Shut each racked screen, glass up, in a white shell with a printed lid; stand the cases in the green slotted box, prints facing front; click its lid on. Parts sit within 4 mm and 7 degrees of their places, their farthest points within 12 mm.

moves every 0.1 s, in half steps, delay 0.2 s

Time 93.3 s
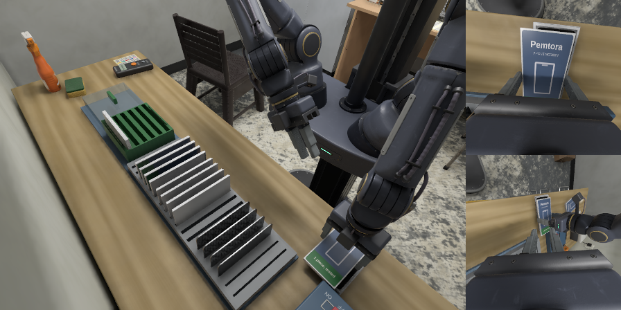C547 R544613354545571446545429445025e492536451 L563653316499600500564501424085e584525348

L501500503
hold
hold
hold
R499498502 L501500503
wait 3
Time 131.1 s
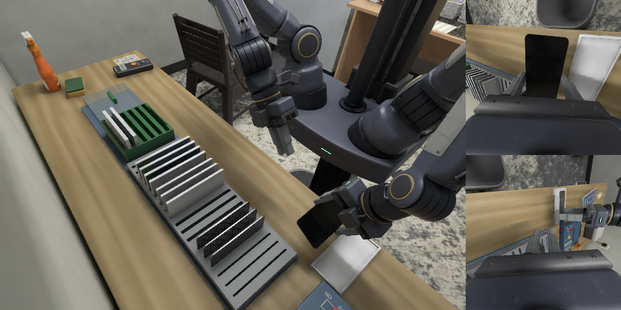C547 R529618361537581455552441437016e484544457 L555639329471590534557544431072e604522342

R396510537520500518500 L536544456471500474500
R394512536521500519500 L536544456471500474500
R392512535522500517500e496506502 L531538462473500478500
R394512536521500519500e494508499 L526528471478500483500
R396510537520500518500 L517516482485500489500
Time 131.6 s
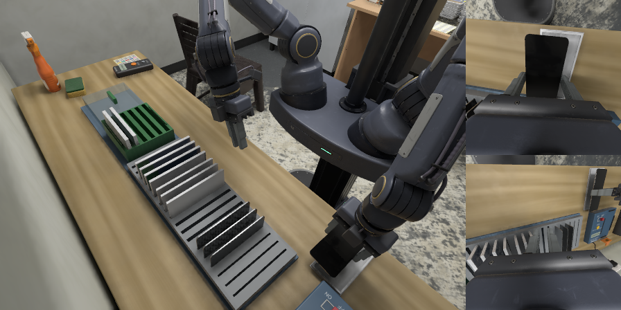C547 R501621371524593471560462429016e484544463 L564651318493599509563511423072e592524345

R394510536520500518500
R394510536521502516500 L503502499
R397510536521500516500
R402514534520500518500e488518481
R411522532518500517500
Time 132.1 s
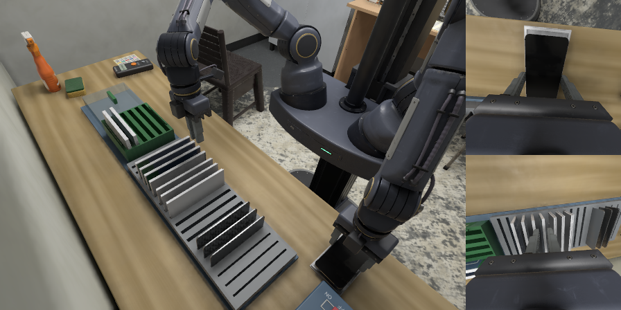C547 R473624380510599488563485424016e482545461 L567654315500600500564500423072e584526347

R436528523512500511500
R467528513506500506500
R491522504502500504500
R500510500
L502498501
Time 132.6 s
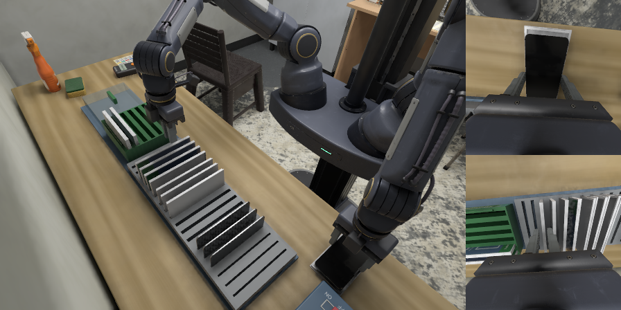C547 R456630386501600500564499423016e480550458 L566654315500600500564500423072e584526347

hold
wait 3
L503500499
R503498499
hold
hold
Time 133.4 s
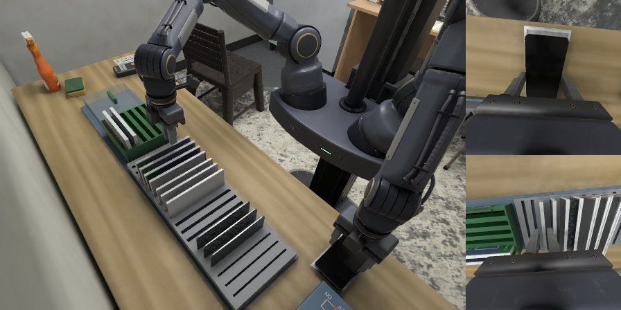C547 R456631385500600500564500423016e479550457 L567654315500600500564500423072e584526347

hold
R502508501 L506504506
R502520501 L509508508
R502528501 L509512505
R502528501 L503510502
R502524501 L502508501
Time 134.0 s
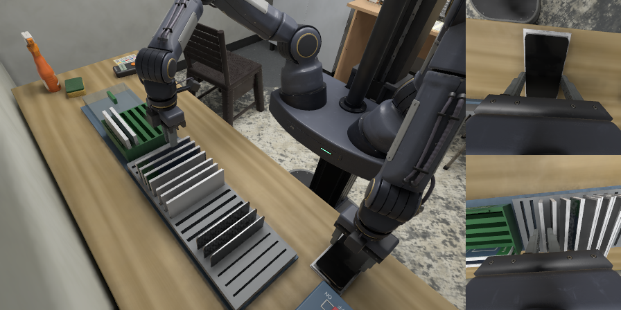C547 R456634385500600500564500423016e479551457 L568655315500600500564500423072e584526346

R501520503 L502506501
R502512501 L502504501
R502506501 L502502501
hold
hold
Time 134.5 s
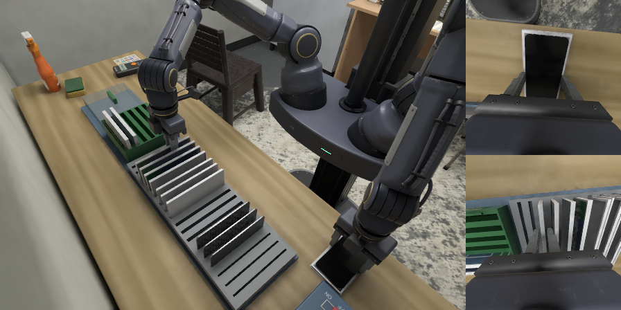C547 R456639385500600500564500423016e478553456 L568658316500600500564500423072e583527345

hold
hold
R502498501500500500484 L500500500500500500510
L500500500500500500507
hold
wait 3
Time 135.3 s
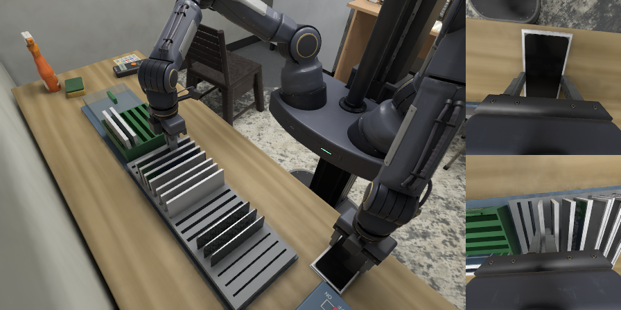C547 R456639385500600500564500423007e477553456 L568658315500600500564500423080e583528344

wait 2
R502496501 L502498501
R502486501 L502494501
R502470501 L502486501
R502442501e509484508 L501474503
R502418501e515476511 L500462504503498502524
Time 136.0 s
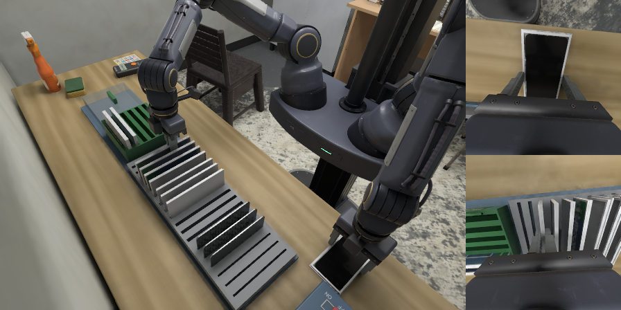C547 R456639385500600500564500423007e478553456 L568657315500600500564500423079e583527345

R504398500 L494452510508500507500
R516400496497500498500 L489450515514500512500
R550430480491500492500 L485452519517500514500
R585468468485500487500 L481458521519500515500
R606494459482500483500e505494512 L480460523521500516500
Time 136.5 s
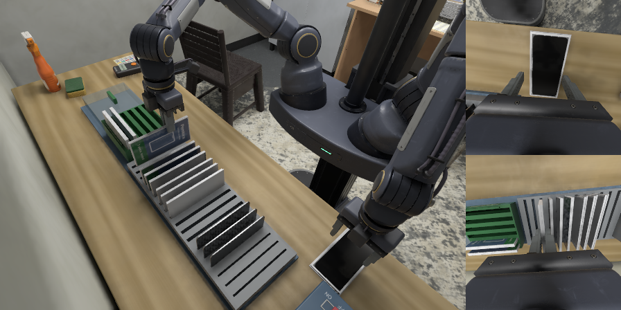C547 R457618385500600499564499423007e483545458 L566647317495600505564507423079e592522348

R612506458480500482500e499502511 L482460524522500517500
R609510458478500483500 L483460522520500518500
R612508458478500483500 L481458521520500518500
R609506458478500483500 L483458522521500516500
R610508457479500481500e493510492 L481458521521500516500
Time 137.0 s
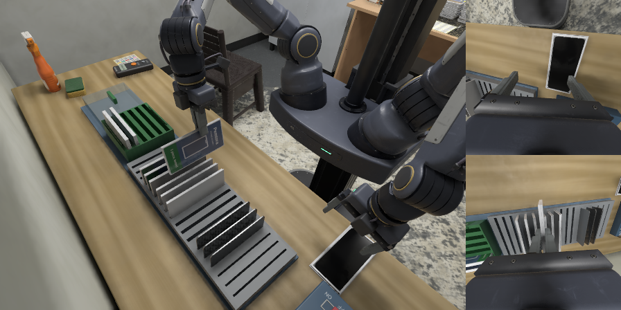C547 R482615375514598483562478425007e485543461 L561637323481595523561530427103e603520348

R612508458479500481500e489514487 L481458521521500516500
R609506458479500484500e490512481 L483460522521500516500
R609506458479500484500 L483458522520500518500
R609508458478500483500 L483458522521500519500
R609506458478500483500 L479462525521500516500
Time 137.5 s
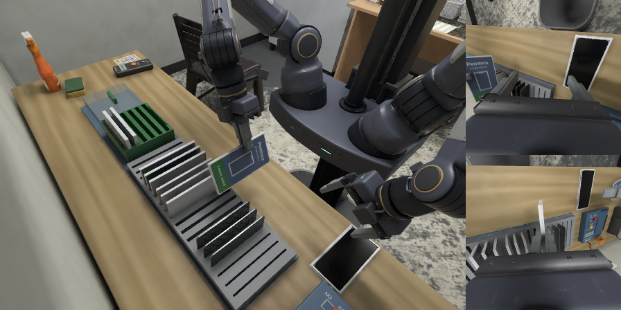C547 R511617364528590466557456431007e484544459 L556626328467586539555551434103e609519347

R608506460478500483500 L477470528519500515500
R600504462481500485500 L476488530514500512500
R589504465483500486500 L479504529509500508500
R567502476486498488500e504508461 L484512523505500503500
R543502485491500492500e501508473 L489510515
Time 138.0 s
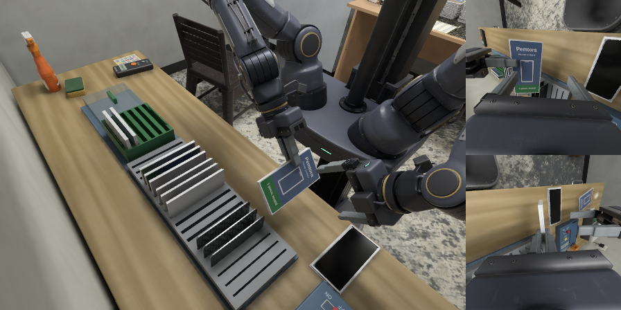C547 R538619353541577451549436441007e484544448 L551618334456573552547569444103e611519346

R520500493495500497500
L500500504
hold
hold
R501498503
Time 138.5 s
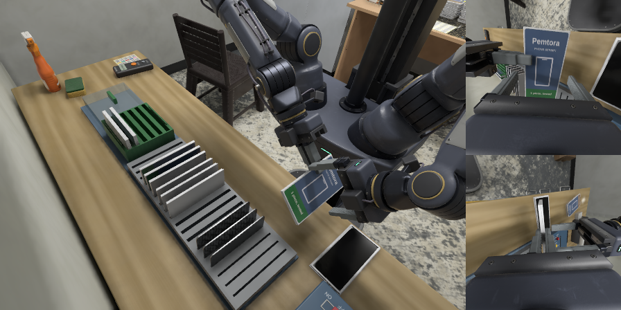C547 R548620349545571446545429446007e485545442 L548620337455571554546570446103e609520345

hold
hold
R500500504
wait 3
L498508512501500503500
L494516522502500504500
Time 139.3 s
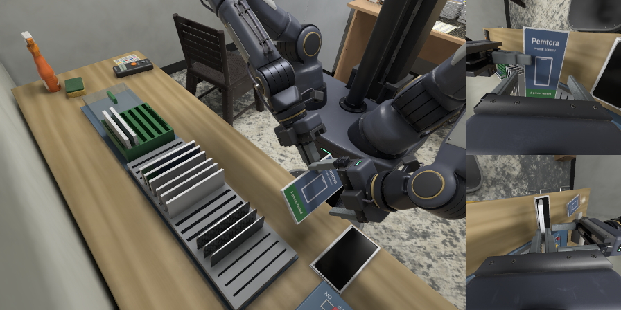C547 R548620349545571446545429446007e485545442 L548620337455571554546570446103e609520345

L491520525503500502500
L490516517
L494510510
L498504508500500500474
L500500504
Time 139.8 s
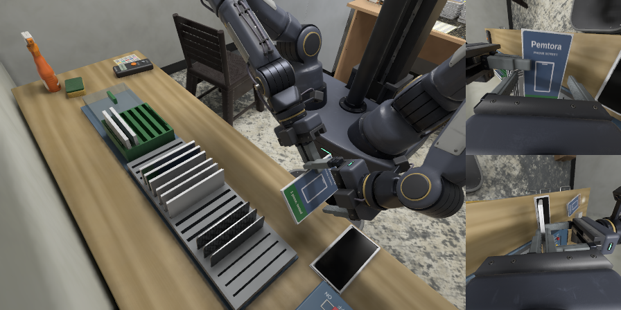C547 R548620349545571446545429446007e485545442 L546624341454569555544572447103e607521343

hold
hold
hold
hold
hold
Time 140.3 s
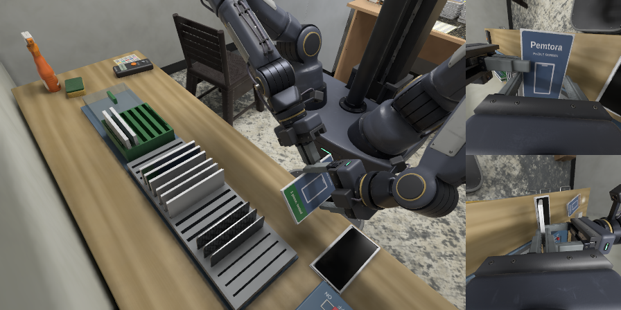C547 R548620349545571446545429446007e485545442 L546625342454569556545572447086e606521343

hold
R502498501500500500513
hold
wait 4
R500498504500500500505 L502500501
R496494507 L506508494498500499500
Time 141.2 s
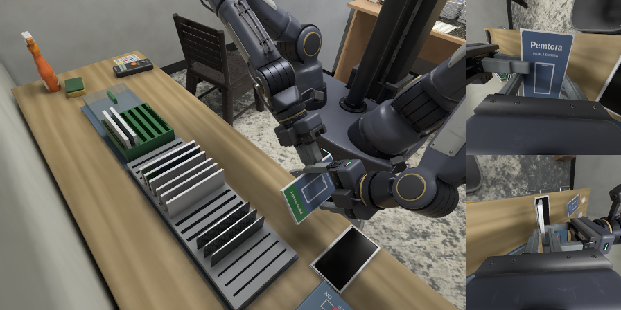C547 R548620349545571446545429446020e485545442 L546625342454569555545572447085e606521343

R493486512 L513520485493500496500
R486474520 L522532473485500489500
R482466527 L526542466477500480500e478500506
R482472524 L528546463470500476500e472498512
R488482516 L526546462468500475500e471498514
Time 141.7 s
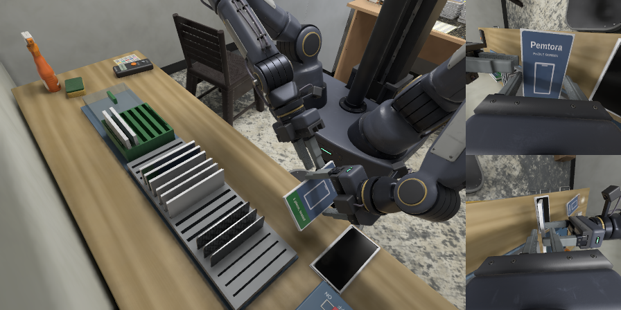C547 R546617351545571446545429446025e485545446 L548629338456573552547568444085e605522342

R495490509 L530544460468500475500
L530544460468500475500
R502498501 L530542460468500475500
L530542460469500473500
L528542459469500473500
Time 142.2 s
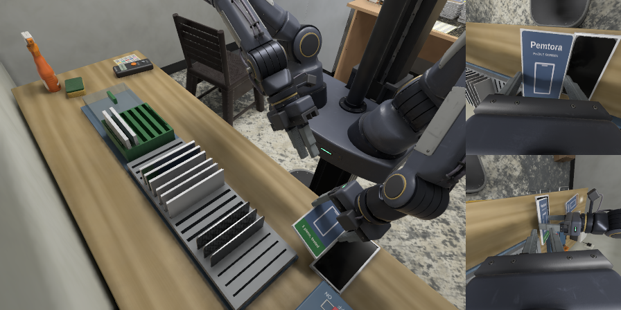C547 R543613355545571446545429446025e484545452 L555641328475592530559539429085e598522345

L527540460470500476500
L523532467474500481500
L518522476481500485500
L511512488489500491500
hold
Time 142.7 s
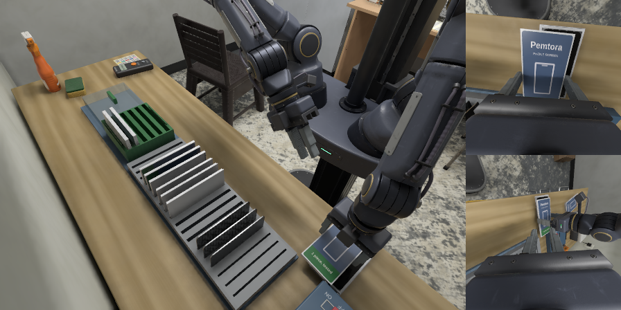C547 R543613354545571446545429446025e484545452 L562652318496600505564506423085e584525349

hold
hold
L509502500499500497500
L516506500497500494500
L519510499495500493500
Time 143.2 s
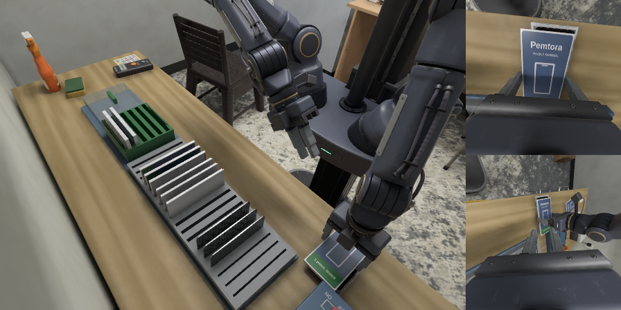C547 R544613354545571446545429446025e484545452 L563653316500600500564500423085e580526350

L516510500497500494500
L512508500
L506506501
L505504503
L506502506
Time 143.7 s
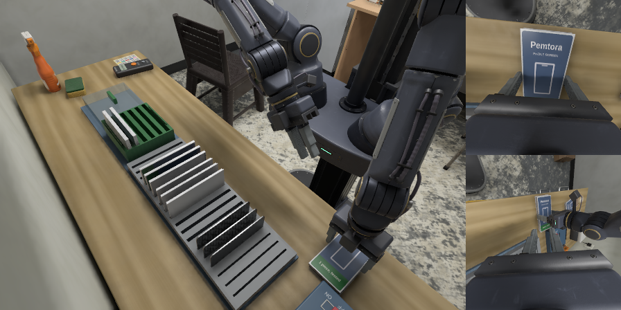C547 R543613354545571446545429446025e484545452 L567656316505600498564495423085e577527351

L505502503498500503500
L503502502495500504500
L504500500
L505500499499500502500
L504502498505500503500
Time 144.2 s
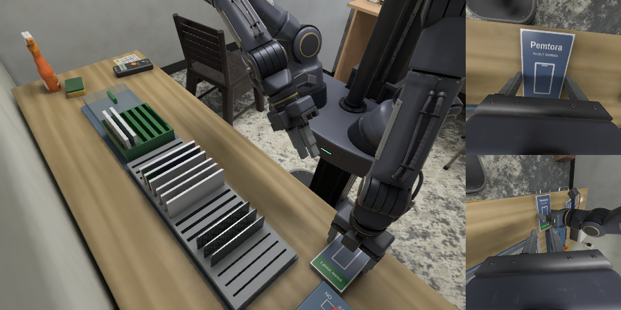C547 R544613354545571446545429446025e484545452 L568657316503600496564495423085e578527350

L503504499508500507500
L500504500506500506500
L502504501
hold
hold
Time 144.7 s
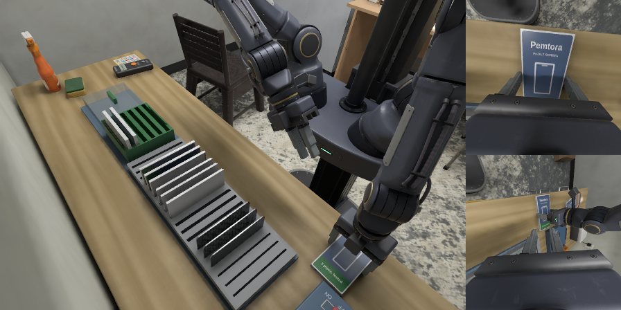C547 R544613354545571446545429446025e484545452 L568658316500600500564500423085e581528346

hold
L502506501
L502510501
L502510501
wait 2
L502496501
L501482503502500501500
L491460511508500507500
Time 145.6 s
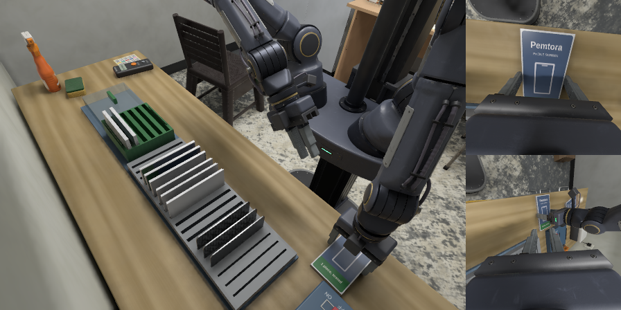C547 R543613355545571446545429446025e483545452 L568658316500600500564500423085e581528345

L482446524517500514500
L472446533525500521500e560476500
L469454538528500523500
L464458539530500524500
L466458540531500527500
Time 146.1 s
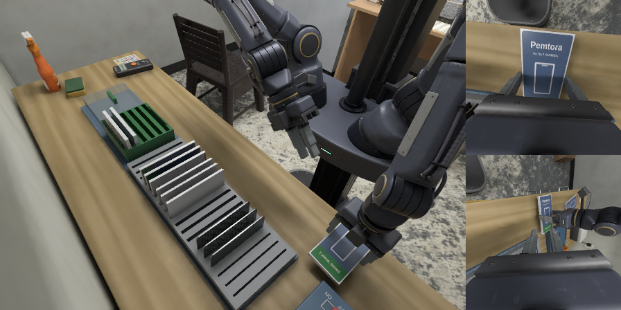C547 R544613354545571446545429446025e484545452 L565649320491599510563514424085e591523347

L466458540531500527500
L466456540531500527500
L466454540532500525500
L467456539530500524500
L465452542528500523500
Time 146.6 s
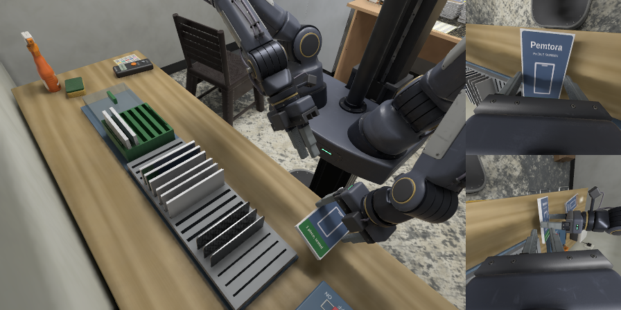C547 R544613354545571446545429446025e484545452 L555638330469588536556547432085e602522343

L464448544523500520500
L473456535514500512500
L482470524
L490484513
hold
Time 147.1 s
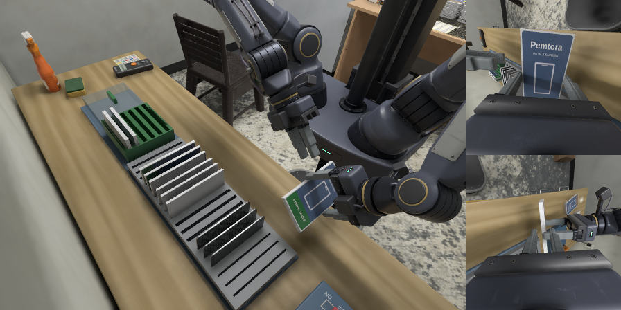C547 R544613354545571446545429446025e484545452 L547626339455572553546570445085e606522342

L502500501502500501500
L502500501
L502498501500500500500
hold
hold
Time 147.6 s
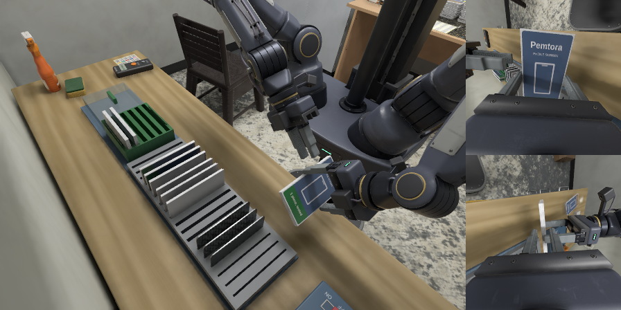C547 R544613354545571446545429446025e484545452 L545625341455570555545571446085e606522343

R502500501
R507508495
R512518486501500503500
R517524482
R518524480
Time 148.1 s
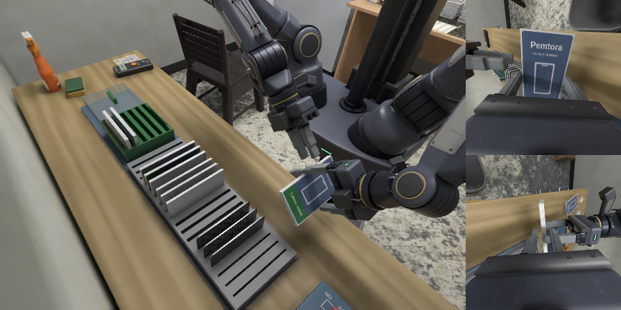C547 R544614354545571446545429446025e484545451 L545625341455571554545571446085e607521343

R515520486
R510514490
R507508495
R504504498500500500482
hold
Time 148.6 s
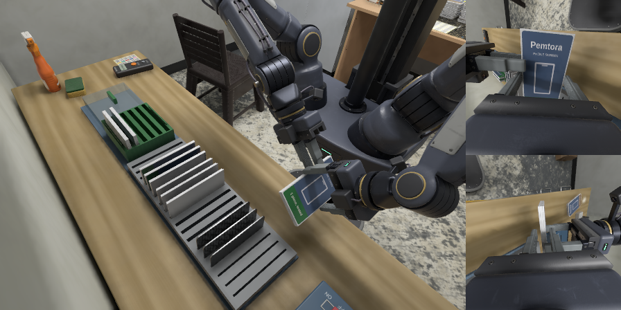C547 R548619349545571446546430445025e486544443 L545625341455571554545571446085e607521343

R502500501
hold
hold
hold
hold
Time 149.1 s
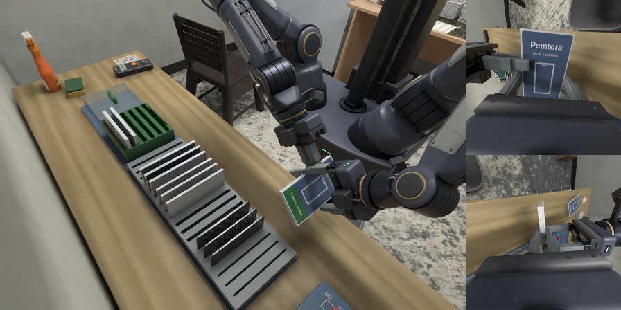C547 R548620349545571446546430445011e486544441 L545625341455571554545571446085e607521343

hold
L501500503500500500518
hold
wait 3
R501498503
R500500504 L502496501
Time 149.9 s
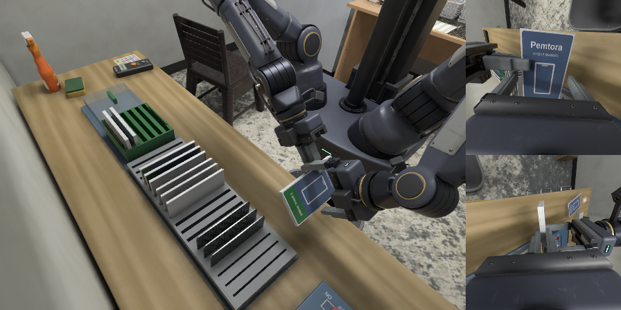C547 R548620349545572446546430445010e486544441 L545625341455571554545571446103e606521343

R494506510 L506490497
R483512518499498502500 L510484490
R460508530501488507500 L518472480
R435502541500480512500 L524464474
R418496548501472514500e454556568 L522466478
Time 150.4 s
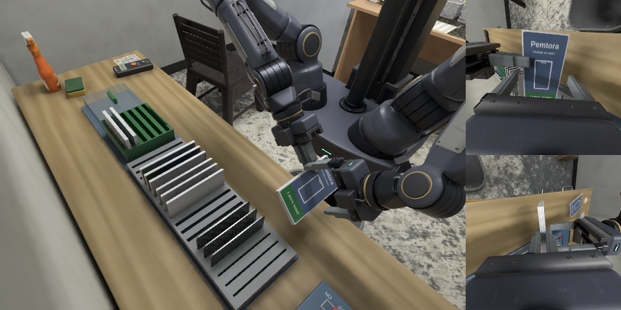C547 R546622351545572447548431446010e485545443 L547623339455571554545571446103e608521344

R411492551502468517500e462552566 L514478487
R408490553503466520500e474540561 L506488494
R405490554503466520500e485526554
R406490552503466520500e490522545
R406488552503466520500e493518540
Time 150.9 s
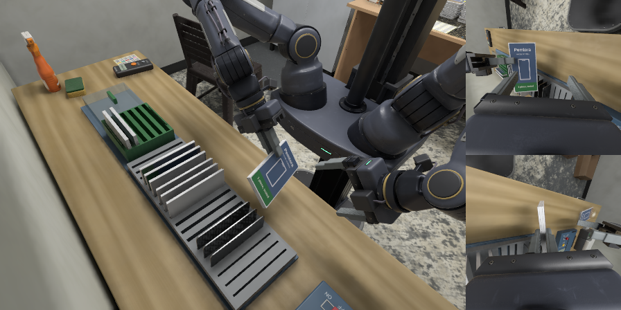C547 R524621364546579460569440460010e476557459 L550617335455571554545571446103e612519346

R408490553503466520500e496512535
R406490552502466522500e499506527
R404488551502466522500e501504523
R402488550503468520500e501504519
R404490551503468520500e501504514
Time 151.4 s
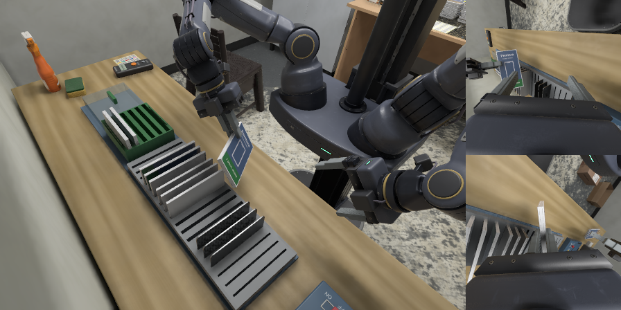C547 R498618377541588475588454484010e474561470 L550617335455571554545571446103e612519346

R401490552502466522500e501502510
R405488550503466520500e501502507
R404486551503466520500e500500504
R404488551503466520500e501500503
R402488550502466522500e499502502
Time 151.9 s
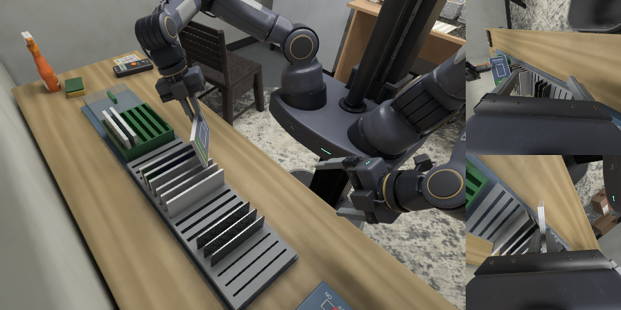C547 R473616390531594487595470511010e474562474 L550617335455571554545571446103e612520346

R400488551502466522500
R401488549502466522500
R400488551502466522500
R401488549502468522500e498506496
R400494551503470520500e494512494
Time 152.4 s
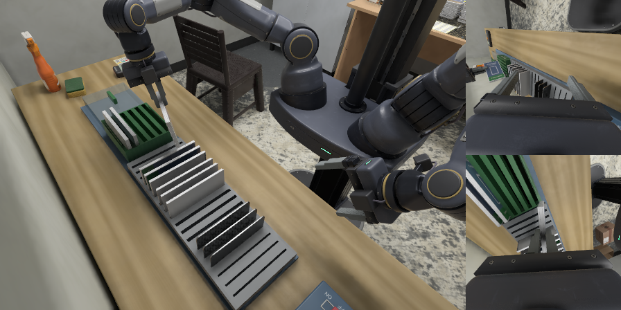C547 R447613403517598496591486539010e474562475 L550617335455571554545571446103e612519346

R403500549502472517500e492514491
R407506546501476514500e491514488
R417510540502482513500e492518486
R440510528501488510500
R463506516501492507500
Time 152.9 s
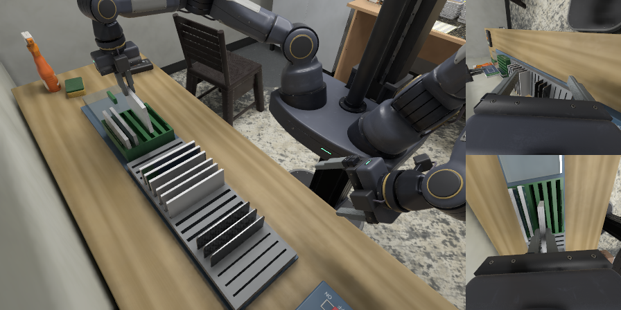C547 R422613416504600500580497560010e473565474 L550617335455571554545571446103e612519346

R483500509
R496498502
hold
hold
hold
hold
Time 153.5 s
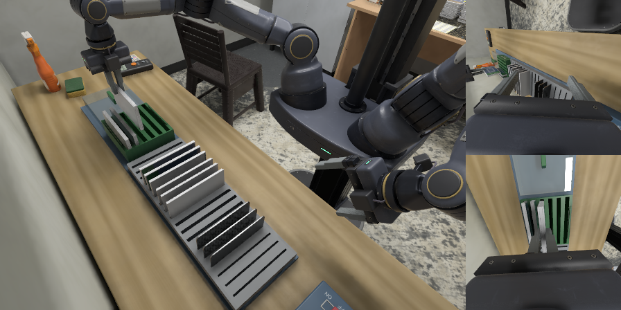C547 R415615419500600500577500564010e472567472 L550617335455571554545571446103e612519346

R504498498
hold
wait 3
R503506502498500496500
R505518503496500495500
R505532503496500495500
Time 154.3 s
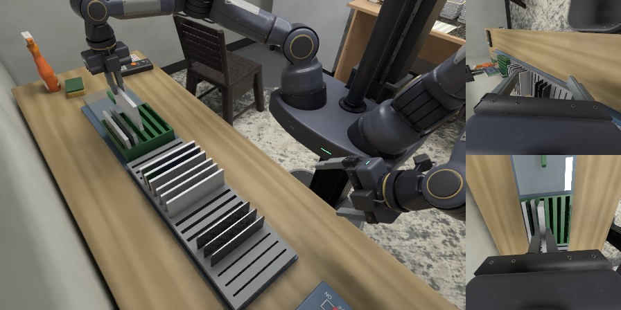C547 R415615419500600500577500564010e472567472 L550617335455571554545571446103e612519346

R503538502
R502530501498500499500
R502520501498500499500
R503510502
R502506501
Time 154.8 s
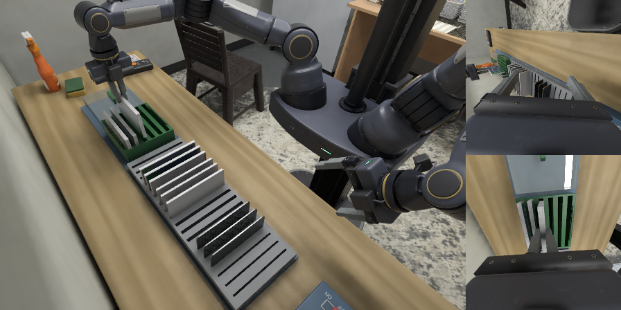C547 R415623419503600497577499564010e471570474 L550617335455571554545571446103e612519346

R498502499
R497500498
hold
R499498502
R501498505
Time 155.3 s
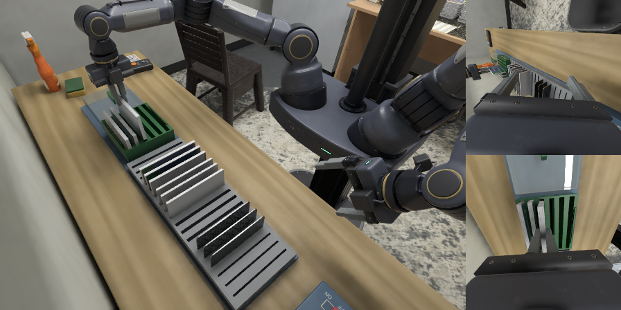C547 R414625419503600497577499564010e471571473 L550617335455571554545571446103e612519346

R503500506
R504500505502500501500
R504500500502500504500
R505502496504500505500
R505502496
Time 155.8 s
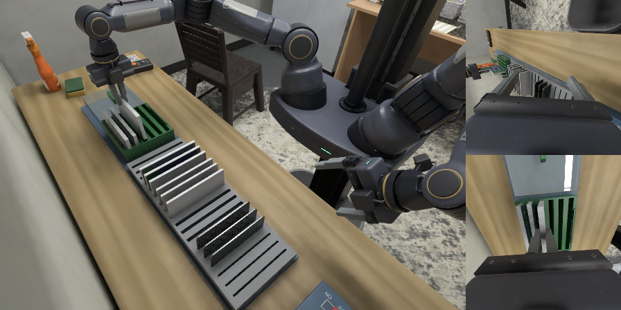C547 R414625420503600498577499564010e471571474 L550617335455571554545571446103e612519346

R504502498502500501500
hold
hold
hold
hold
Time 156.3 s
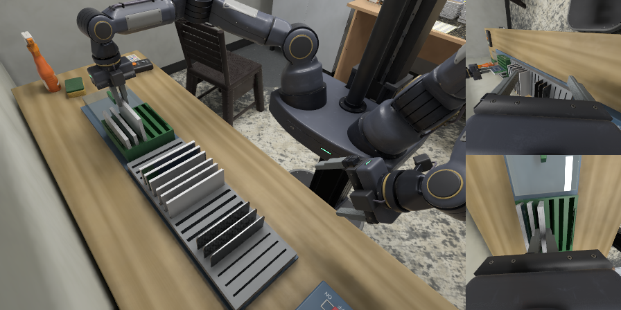C547 R415626419501600500577499564010e471571474 L550617335455571554545571446103e612519346

R504506500
R504518500502500501500
R504532500e495522501
R503538499
R502538501
R502530501
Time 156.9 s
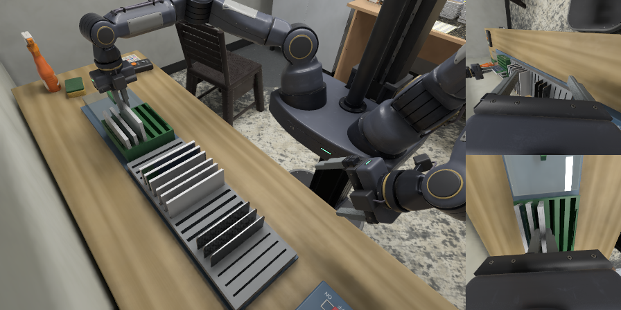C547 R415630419500600501577500564010e471573474 L550617335455571554545571446103e612519346

R502520501
R504508500500500500510
R503502502500500500506
R502498501
hold
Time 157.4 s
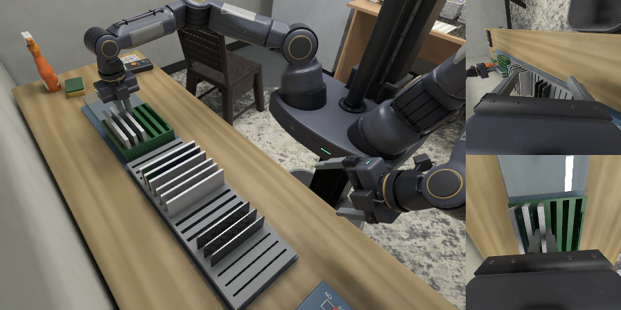C547 R415637419500600501577499564010e470576475 L550617335455571554545571446103e612520346

hold
hold
R503496499
R503486499
R503472499500498500500
